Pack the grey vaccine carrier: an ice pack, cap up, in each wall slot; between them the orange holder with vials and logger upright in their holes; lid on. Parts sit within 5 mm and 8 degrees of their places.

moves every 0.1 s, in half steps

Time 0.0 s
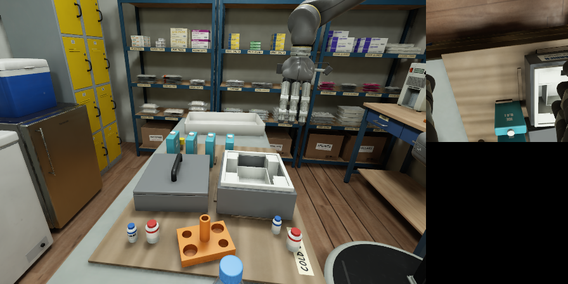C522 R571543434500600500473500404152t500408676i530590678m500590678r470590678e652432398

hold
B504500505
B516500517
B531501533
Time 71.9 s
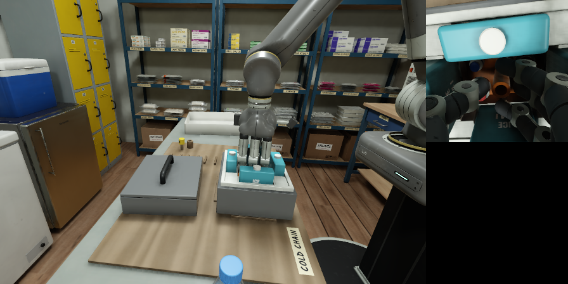C522 R535574392503600501475501403031t500477675i530510676m500532678r470513676e602433390

Rt500495501i500517503m500500499
Ri500510502m500499500r500507501
Rt500497501m500499500
Rt500497500
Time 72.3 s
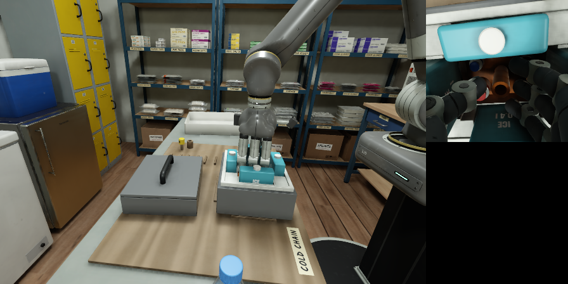C522 R535574392503600501475502403033t500475676i530523678m500531678r470523678e602433390

Rt500494500i500504500m500502500r500503500
R500496500t500494500m500503500r500503500
R501492502t500494500m500502500
R501488502i500502500m500499500
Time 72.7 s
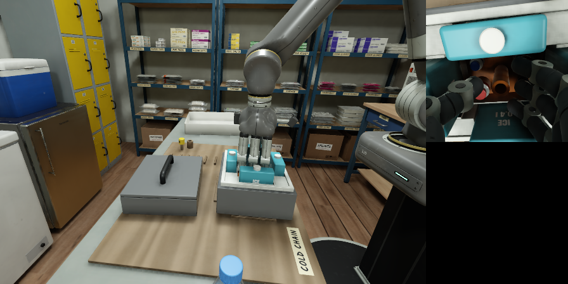C522 R535573392503600501475502403040t500470676i530526678m500533678r470526678e602433389

R500484500m500496500
R500470500t500499500m500494500
R500454500t500498500i500503500m500498500r500503500
R495428504t500499500
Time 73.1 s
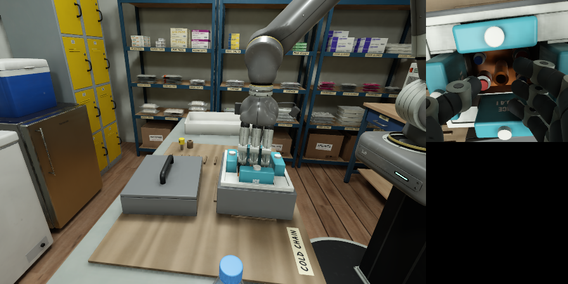C522 R535564393502600501475501403038t500468676i530528678m500529678r470528678e607431388

R490406511r500503500
R470414534500498500500t500501500
R448444558499496503500
R430484580499496503500
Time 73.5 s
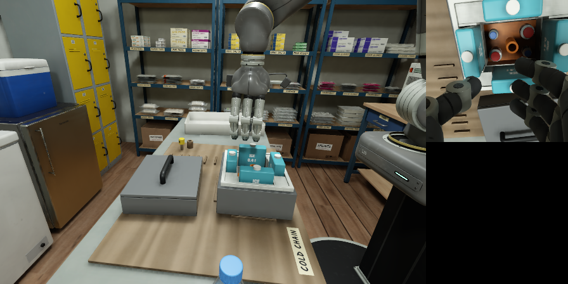C522 R526548402500600500477500403038t500468676i530530678m500529678r470530678e612430388

R422516593500496504500
R417532595499494507500
R418534597499494507500e428540559
R419534599499496507500
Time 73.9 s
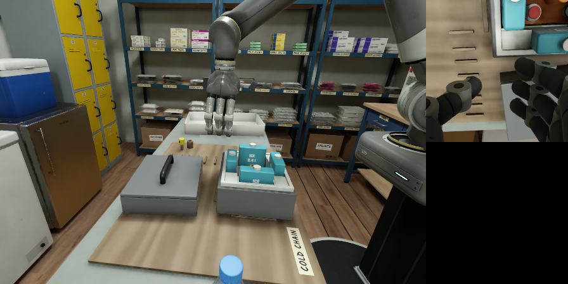C522 R510554420498600499480499402038t500468676i530530678m500529678r470530678e596437399

R419534599499496507500
R417534595500494509500
R417534595500494509500
R418534597500496509500
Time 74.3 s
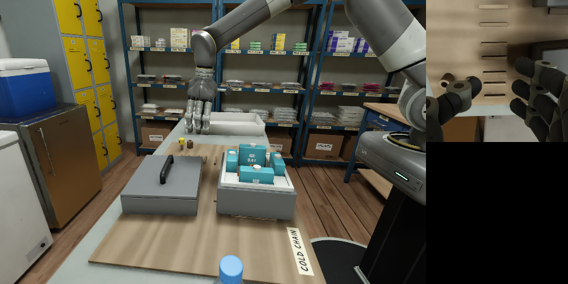C522 R490562444493600497485496401038t500468676i530530678m500529678r470530678e581451413

R418536597501496506500
R420538592501494506500
R426540586500496509500
R446538563
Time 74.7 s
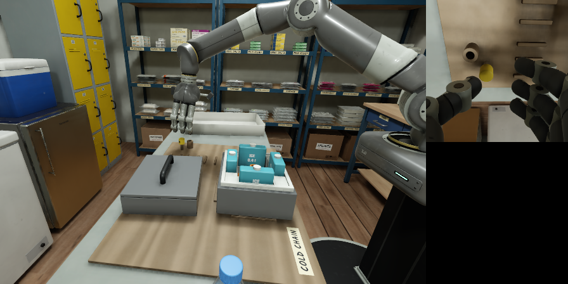C522 R473570464489599496488495401038t500468676i530530678m500529678r470530678e568471425

R467534538500498504500
R484522517502498504500
hold
hold
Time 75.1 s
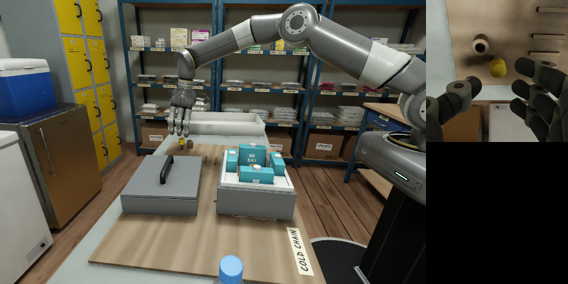C522 R470574467488599496489495401038t500468676i530530678m500529678r470530678e564479428

hold
R502514499
R503528496t500504500i500496500m500496500r500496500
R501536497t500512500i500488500m500488500r500488500
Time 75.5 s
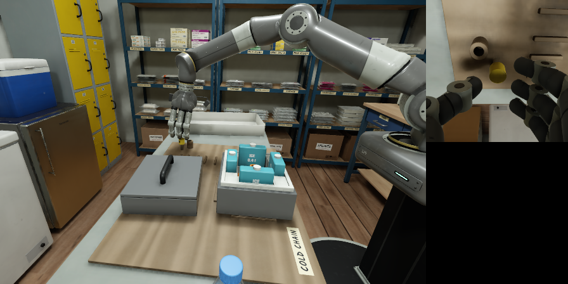C522 R471577467488599496489495401036t500469676i530529678m500529678r470529678e564480428

R502538499i500488500r500488500
R502534499t500503499i500499499m500499499r500499499
R500526500t500502500i500497500m500499500r500498500
R501522502t500502500m500499501
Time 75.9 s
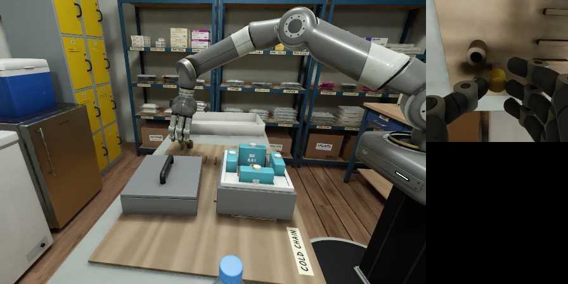C522 R471583467487599496489495401022t500477676i530520678m500522678r470521678e564482429

Rt500506499i500496500m500496501r500496500
Ri500497499m500494499r500496499
Rt500506498i500497499m500493498
Rt500506498m500491498r500497499
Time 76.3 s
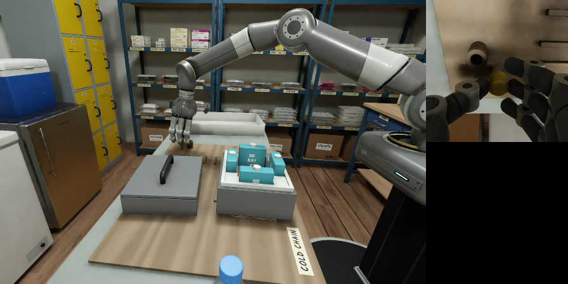C522 R471584467487599496489495401020t500479675i530516677m500522678r470517677e563482429

R502500499t500507498
R502486499i500498499m500491497
R500468500t500508497i500498499m500490497r500498499
R501450497
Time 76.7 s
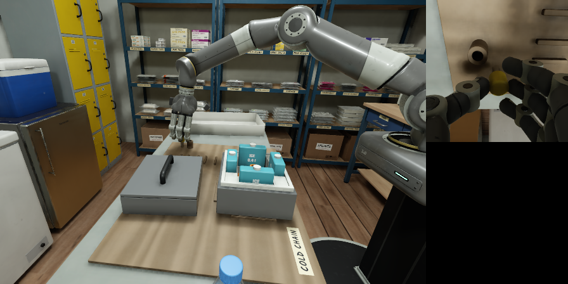C522 R471581467487599496489495401020t500479675i530515677m500523679r470515677e564481429

R508446489
R528448466
R548452444498500501500
R566454424
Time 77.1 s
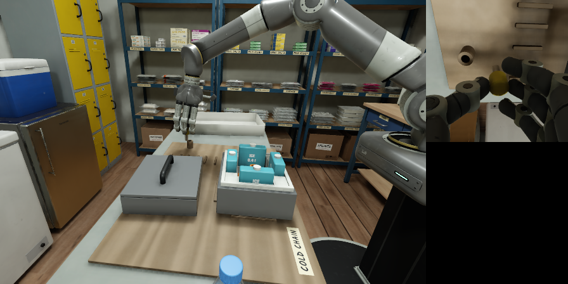C522 R479568458486599496489495401020t500480675i530514676m500523679r470514676e571467424

R575460415
R577462410
R576462408496498497500
R578462409t500507498m500488496
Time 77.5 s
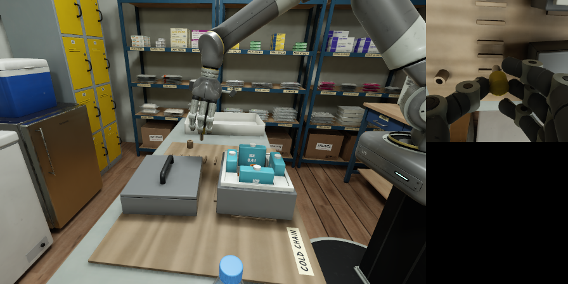C522 R496560438486599495489494401020t500480675i530514676m500523679r470514676e586447414

R578464412
R577462410
R577462410496500497500
R578462412
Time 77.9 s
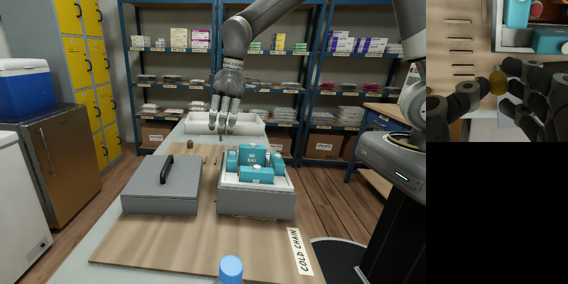C522 R511553420486599495489493401020t500480675i530514676m500523679r470514676e603435401

R577464410
R576468408497498499500
R573480412
R561514429
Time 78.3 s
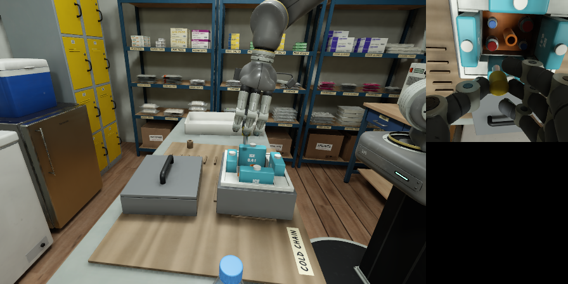C522 R528546400486599494490493401020t500480675i530514676m500523679r470514676e621428388

R544546448
R523554469496500497500
R509544487
R501526497
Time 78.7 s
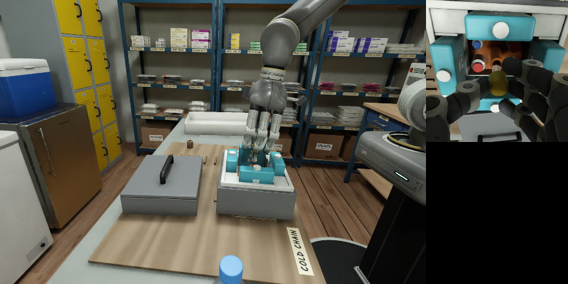C522 R535557393487599493490491401020t500480675i530514676m500523679r470514676e621428387

hold
hold
hold
hold
hold
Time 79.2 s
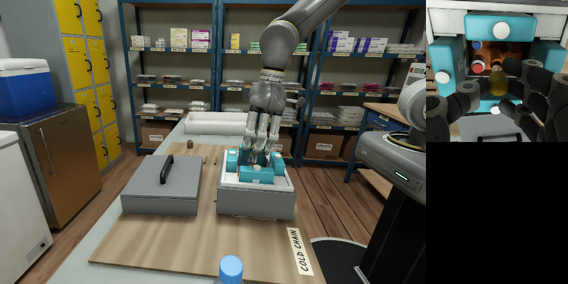C522 R535557393487599493490491401020t500480675i530514676m500523679r470514676e620428387

R500506500496500497500
R498514501494500496500
R498520501
R499524498499500498500
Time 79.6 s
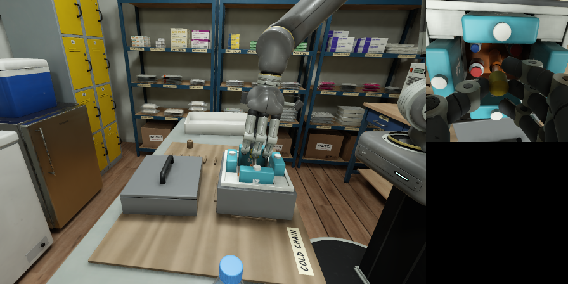C522 R534560393489599490489489401020t500480675i530514676m500523679r470514676e617429389

R501524497
R500526500
R500524500
R499522498
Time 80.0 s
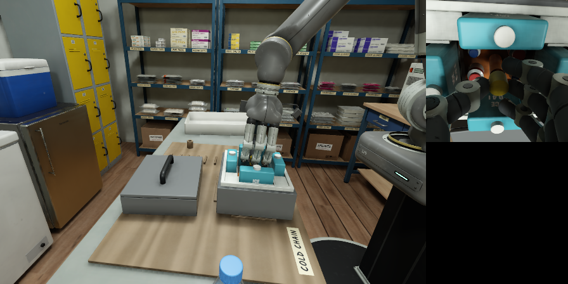C522 R534567392489599490490489401020t500480675i530514676m500523679r470514676e613430391

R502514499
hold
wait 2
Rt500505499m500491497
Rt500502500m500497499
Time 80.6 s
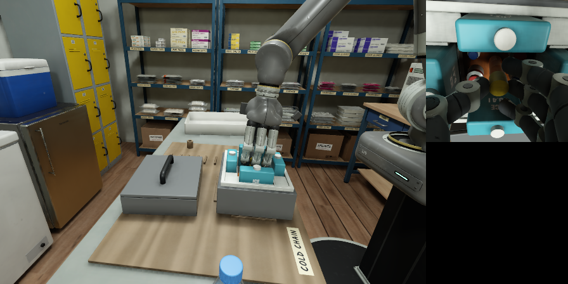C522 R535567392489599490490489401021t500479676i530514676m500523679r470514676e612430392

Rt500499500i500501500m500501500r500501500
Rt500498500i500503500m500502500r500502500
Rt500496500i500504500m500503500r500504500
Rt500495500i500505500m500504500r500505500
Rt500494500i500508501r500508501
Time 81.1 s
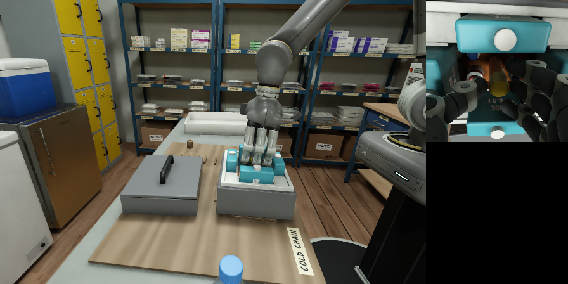C522 R535568392489599490490489401029t500475676i530519676m500527679r470518676e612430392

Rt500496500i500507501m500500499r500507501
Ri500505501r500506501
Ri500503501r500504501
R498496501
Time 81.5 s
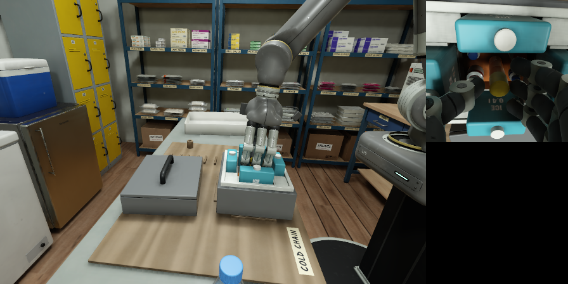C522 R535568392489599490490489401031t500472676i530525678m500527678r470525677e612430392

R498482501
R498466501t500501500
R491450500500506500500t500501500m500499500
R477442498502516499500t500501500
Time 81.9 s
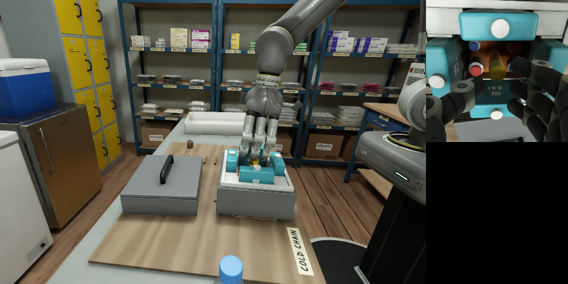C522 R533559392489599491486489402030t500473676i530525678m500526678r470526678e616429389

R445454497503536496500t500499500
R416474500502554495500t500499500
R398494500501564493500
R394506500501568493500
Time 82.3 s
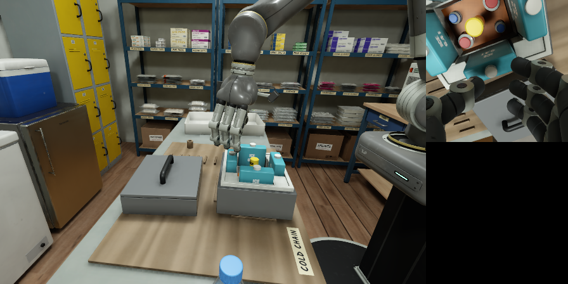C522 R514554392491600496446492416030t500472676i530525678m500526678r470526678e607432391

R393512498502572495500
R391514499502572495500
R391512499501572493500
R392514501499570494500
